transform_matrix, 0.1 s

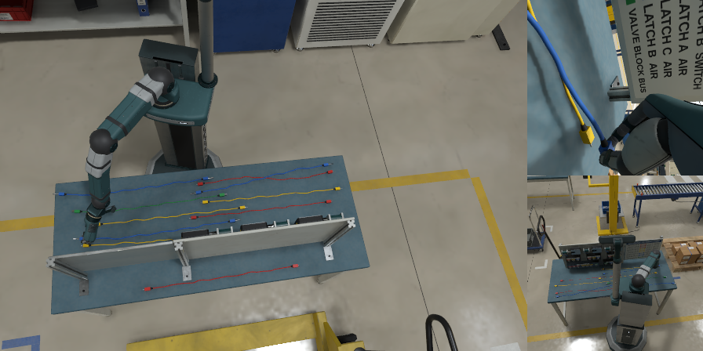R 657 -273 938, 19 -57 -80, 97 23 6, 1, tips 14 35 124, 16 57 125, 7 45 63. Base. Camera 970 397 2802, -38 5 -92, -13 98 11
matrix: -0.153 0.970 0.187 0.657 0.787 0.234 -0.571 -0.273 -0.598 0.060 -0.799 0.938; gripper: 0.001; thumb: 0.014 0.035 0.124; index: 0.016 0.057 0.125; middle: 0.007 0.045 0.063
base: 0.000 0.000 0.000

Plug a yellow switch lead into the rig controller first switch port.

matrix: -0.102 0.980 0.169 0.674 0.780 0.184 -0.598 -0.329 -0.617 0.071 -0.784 0.937; gripper: 0.000; thumb: 0.021 0.069 0.107; index: 0.023 0.025 0.107
